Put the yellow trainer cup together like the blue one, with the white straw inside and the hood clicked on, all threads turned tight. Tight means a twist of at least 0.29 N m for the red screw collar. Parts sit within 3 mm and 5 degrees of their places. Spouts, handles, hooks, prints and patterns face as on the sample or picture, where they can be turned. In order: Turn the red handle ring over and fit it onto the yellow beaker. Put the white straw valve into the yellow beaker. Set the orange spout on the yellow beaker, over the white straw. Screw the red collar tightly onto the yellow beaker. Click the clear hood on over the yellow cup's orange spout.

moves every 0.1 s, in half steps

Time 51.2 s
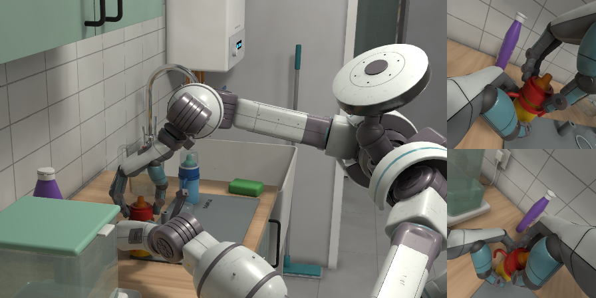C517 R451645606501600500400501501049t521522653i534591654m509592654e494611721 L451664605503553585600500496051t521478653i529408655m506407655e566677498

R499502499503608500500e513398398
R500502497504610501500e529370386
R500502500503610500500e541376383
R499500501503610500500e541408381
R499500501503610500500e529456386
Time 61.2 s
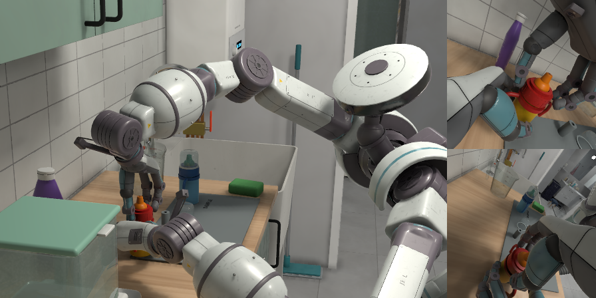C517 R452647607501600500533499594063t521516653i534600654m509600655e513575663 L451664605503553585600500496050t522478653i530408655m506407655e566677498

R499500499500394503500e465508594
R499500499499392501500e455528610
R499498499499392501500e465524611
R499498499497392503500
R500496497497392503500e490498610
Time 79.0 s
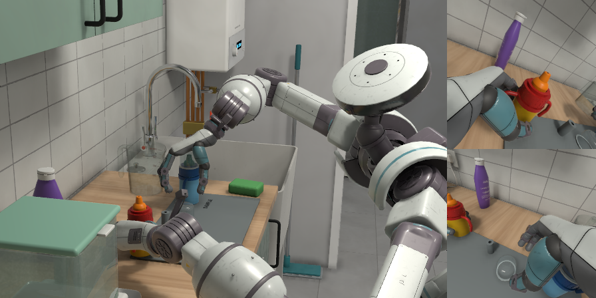C517 R474654667498593464400500508068t521514653i534602655m509602654e538609794 L451664605504553585600500495050t522478653i529408655m506407655e566677498

R501506501
hold
R500500500500500500500
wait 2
R498508493
R500518486500498500500
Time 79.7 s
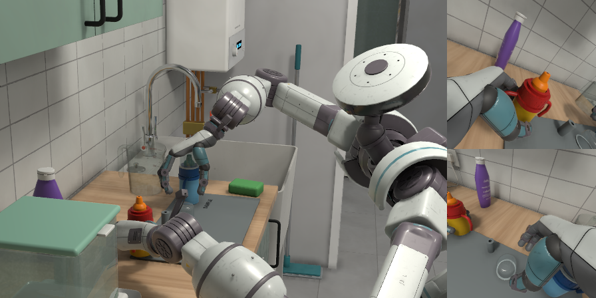C517 R474655666498593464400501507068t521514653i534602655m509602654e538610794 L451664605504553585600500495050t522478653i529408655m506407655e566677498

R498532476e481502488
R497542469499498501500i500499500
R498542467500498503500t500504500i500496500m500496500
R500538475t500505500i500495500m500495500
R498524484i500495500
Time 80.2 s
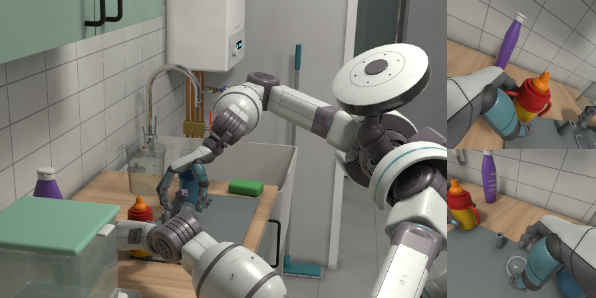C517 R474665659498593464400500505062t522517653i534599655m509599654e531612789 L451664605504553585600500495050t522478653i529408655m506407655e566677498

R500514492t500504500i500495500m500495500
Rt500504500i500495500m500495500
Rt500504500i500495500m500495500
Rt500504500i500495500m500496500
Rt500499500i500495500m500501500
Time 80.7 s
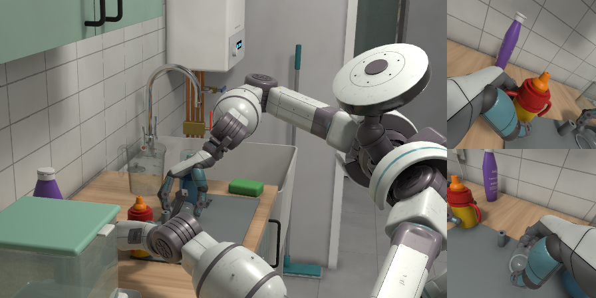C517 R474667658498593464400500505050t522521654i534591655m509592654e530613789 L451664605504553585600500495050t522478653i529408655m506407655e566677498

Ri500495500m500501500
Rt500508499i499497499m500496499
Rt501521497i499494499m499491498
Rt502530493i499489497m499487496
Rt502529493i499487497m499487496
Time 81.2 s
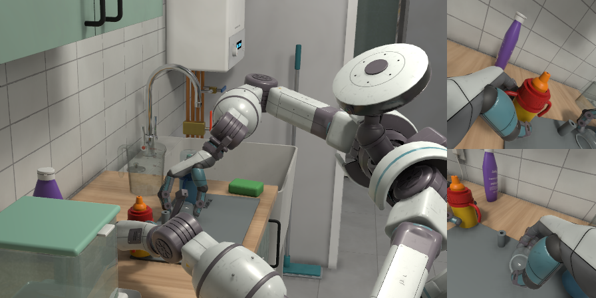C517 R474667658498593464400500505046t522524653i534589655m509592654e530613789 L451664605504553585600500495050t522478653i529408655m506407655e566677498

R500490500t502529493i498485497m500485496
R500474500500502500500t502528494
R499452496500506500500e498468490
R497434492500508500500
R491424478501510499500
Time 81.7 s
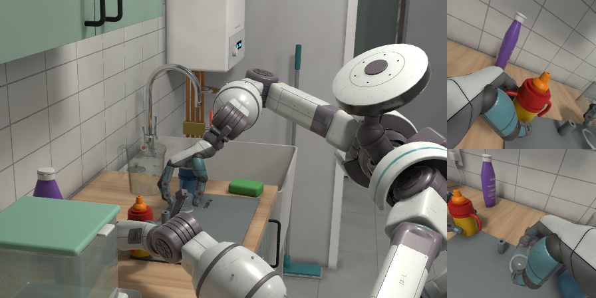C517 R474657657496593464400500509046t521524653i534589655m509591654e530608787 L451664605504553585600500495050t522478653i529408655m506407655e566677498

R482424461501512499500
R474430438500512500500e455444431
R466440423500512500500e448444416
R463444417503512500500e446448406
R462446416501512501500e450454402
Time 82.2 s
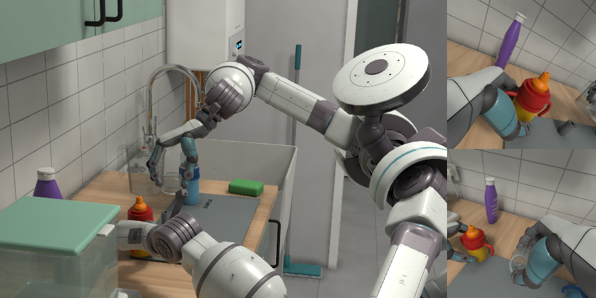C517 R466639640493593465402501520046t521524653i534589655m509591654e518594768 L451664605504553585600500495050t522478653i529408655m506407655e566677498

R463448414500512500500e458456403
R462450413500510500500e463458403
R462460413501510501500
R462472413500512503500
R463490420500510503500
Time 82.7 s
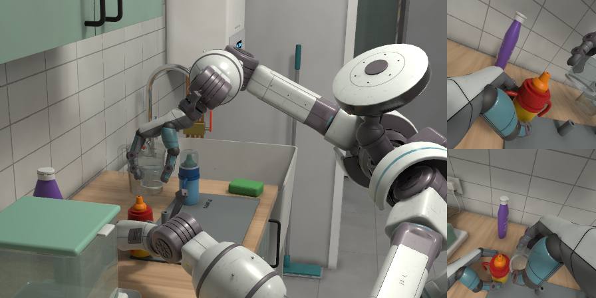C517 R456627616490594466405501530046t521524653i534589655m509591654e508584740 L451664605504553585600500495050t521478653i529408655m506407655e566677498

R469512434500508503500
R480530455499506501500
R490542476
R496538493499502501500e494508492
R500528500e499504501
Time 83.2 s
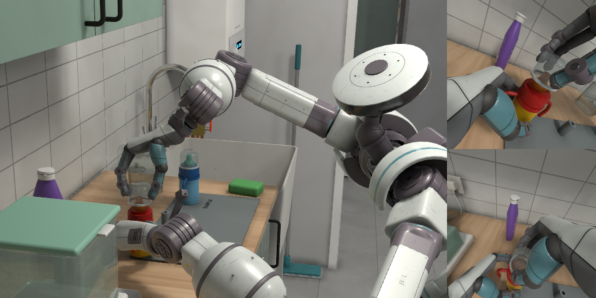C517 R451635606488594467406501535046t521524653i534589655m509591654e503586728 L451664605504553585600500495050t522478653i529408655m506407655e566677498

R503514500
R500506500
hold
hold
hold
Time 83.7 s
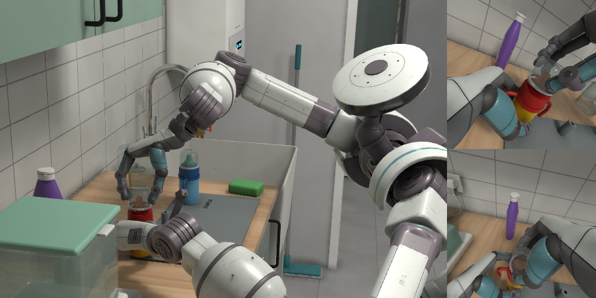C517 R451637605488593467406500535046t521524653i534589655m509591654e503586728 L451664605504553585600500495050t521478653i529408655m506407655e566677498

R500500500501500501500
R501500499503500500500
R501504499503500500500
R500508500
R501510501
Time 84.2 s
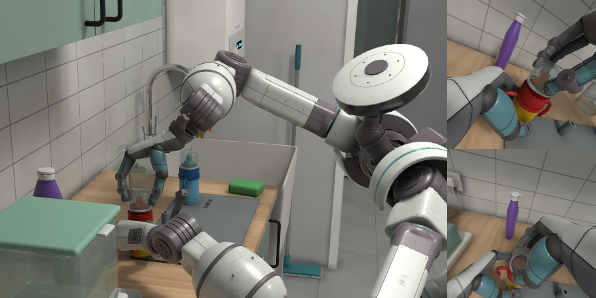C517 R451638605487594468406499535046t521524653i534589655m509591654e503586727 L451664605504553585600500495050t521478653i529408655m506407655e566677498

R501510501
R500512500
R500512500
R500512500
R499516501
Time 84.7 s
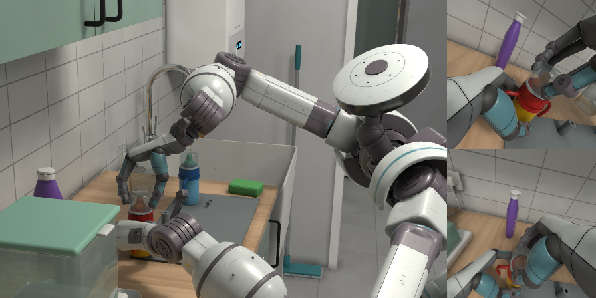C517 R452639606487594468406499535046t522524653i534589655m509591654e503587727 L451664605504553585600500495050t521478653i529408655m506407655e566677498

R497520500
R499524499 Lt504467492i500521495m500513497
R497528497
R497534497
R497538497
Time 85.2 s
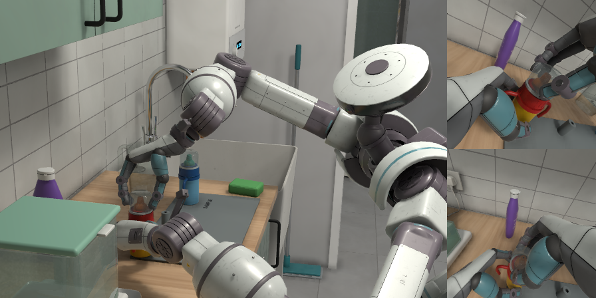C517 R452640606487594467406499535045t524524653i534588654m509590653e502588728 L451664605504553585600501495050t520478653i530408655m505407655e566677498

R499538499
R499538499
R497540497
R497540497
hold
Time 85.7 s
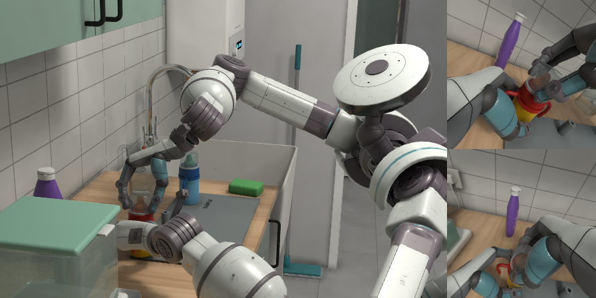C517 R451643606486594468406498535044t525524653i534586654m509590653e502589728 L451664605504553585600501495050t520478653i530408655m505407655e566677498

Lt506467492
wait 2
R499508499
R499482499
R499476499
R501480499
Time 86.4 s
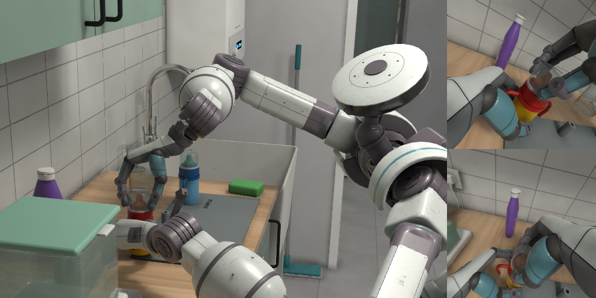C517 R451640605488594468406499535044t523524653i534587655m509591654e502588727 L451663605504553585600501495050t524479653i530409655m506408655e566677498

hold
Rt502528493
hold
Lt501466492m500511497
Rt502525494i499488497m500486496 Lt501469493i499518496m500510498
R501494501t501511498i499495499m500494499 Lt500486498i499508499m500504499
R501496501t500499500i500501500m500500501 L500508500t501500500i500500501m500500501
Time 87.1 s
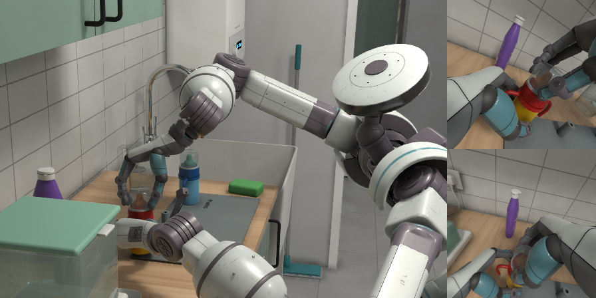C517 R451640605487594468406499535046t523524653i534588655m509592655e502588727 L451663605503553585600501495051t524480653i530408655m506408655e566677498

Rm500501500 Lt500501500i500499500m500499500
Ri500501500
Rt500500499m500500499 L500504503i500499500m500499500
Rt500499500i500502500m500501500 Lt500501500i500498500m500498500
R501498501t500495500i500506500m500505500 Lt500504500i500494500m500494500
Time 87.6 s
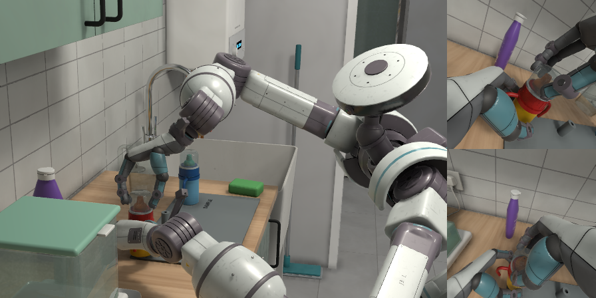C517 R451639605487594468406499535051t523521653i534590655m509594655e502588727 L451664605504553585600500495056t524482653i530406655m506405655e566677498

R501494501t499492500i500510500m500510500 Lt498507499i500492499m500491499
R503484506t499491500i500512500m500511500 L500496494t498508500i500490500m500490500
R504470510i500509500 L500492486t498506500i500492500m500492500
R510452515m500502500 L498482470m500496500
R519436518m500499500e521464518 L498472456
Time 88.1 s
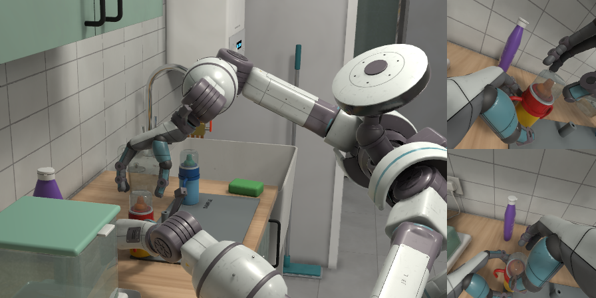C517 R453631608487594468406499535073t522512653i534604655m509605655e504585729 L450661600504553585600500495077t522491653i530394655m506393655e567676497

R529424522e520470522 L498458445
R537418522e509492517 L498448434
R536428518e507494515 L495442431
R530446515 L495442431
R520464508 L495450442
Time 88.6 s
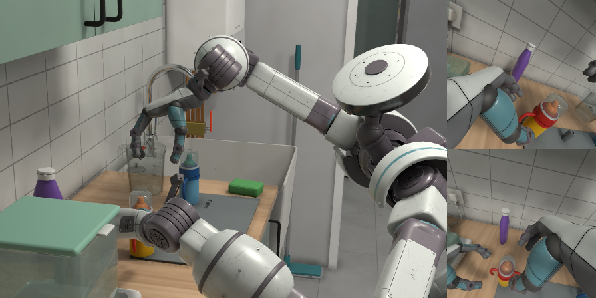C517 R462612613487594468406499535073t522511653i534604655m509604655e508579734 L450646583504553585600500495077t522491653i530394655m506393655e569669493

R510482504 L498464459
R501494501 L498480479
L498492493
R500500500
hold
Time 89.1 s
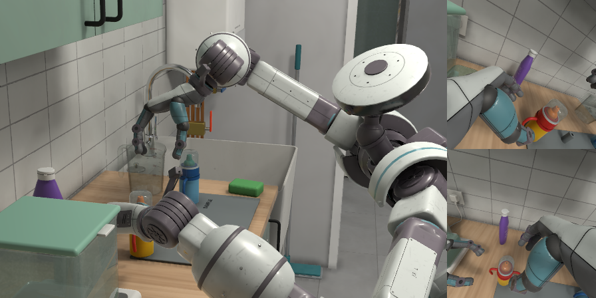C517 R462611614487594468406499535073t522511653i534604655m509604655e509578735 L450643579504553585600500495077t522491653i530394655m506393655e569666492

hold
hold
hold
hold
hold
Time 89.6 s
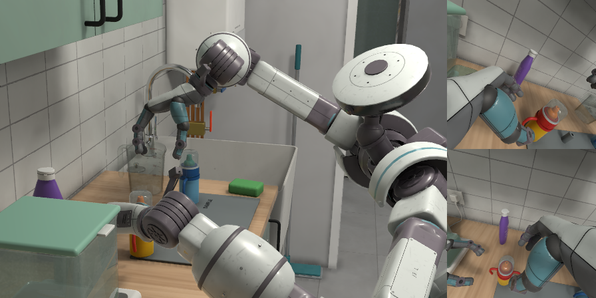C517 R462611614487594468406499535073t522511653i534604655m509604655e509578735 L450643579504553585600500495077t522491653i530394655m506393655e569666492

hold
hold
hold
hold
hold
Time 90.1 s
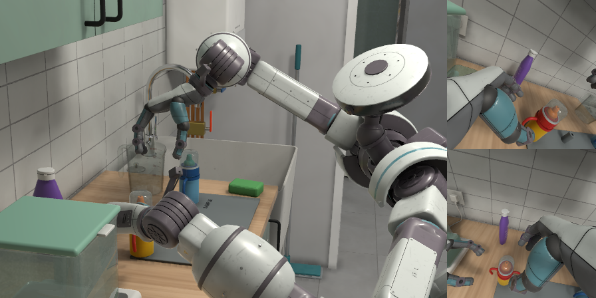C517 R462611614487594468406499535073t522511653i534604655m509604655e509578735 L450643579504553585600500495077t522491653i530394655m506393655e569666492

done
